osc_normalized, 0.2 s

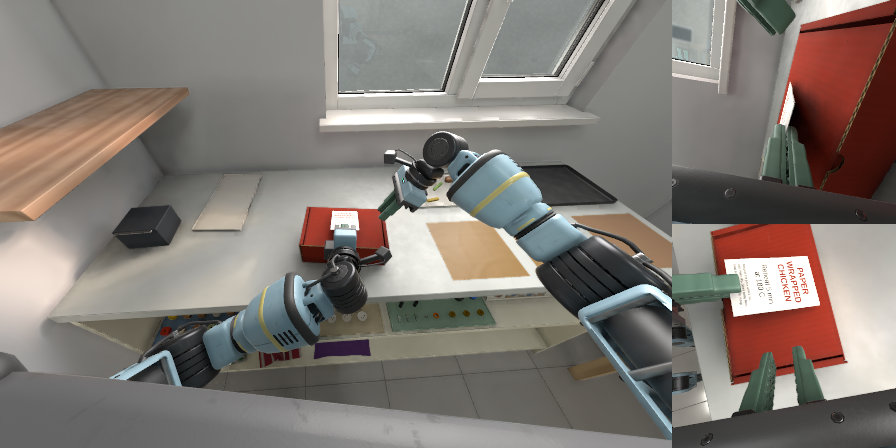R 619 -83 136, 0 48 -87, 100 4 2, 20. L 566 18 114, 96 5 -29, -29 -2 -96, 0. Base. Head 5 46. Camera 166 7 549, 69 6 -72, 9 -100 0

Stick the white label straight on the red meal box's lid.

[0.023, 0.133, -0.012, 0.000, 0.000, 0.000, 0.64, -0.015, -0.001, -0.070, 0.000, 0.000, 0.000, 1.00, 0.000, 0.000, 0.000, 0.000, 0.000]
